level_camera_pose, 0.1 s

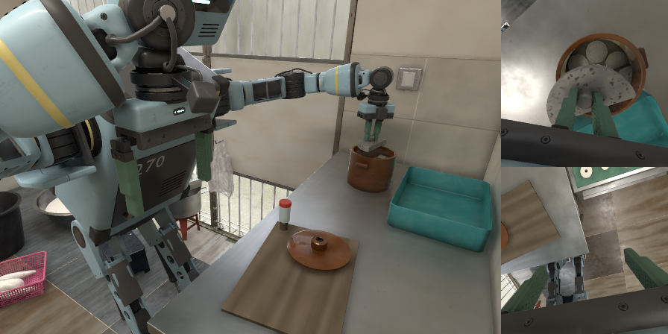R -102 194 378, 0 100 0, -58 0 -82, 110. L 435 347 1078, -1 100 0, 98 1 17, 22. Base. Camera 540, 0 40 92, 100 -1 0
R474548344500600500442500418110 L609587520499600500598501517022 B500500500

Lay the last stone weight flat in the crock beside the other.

L611586523499600501597501523000
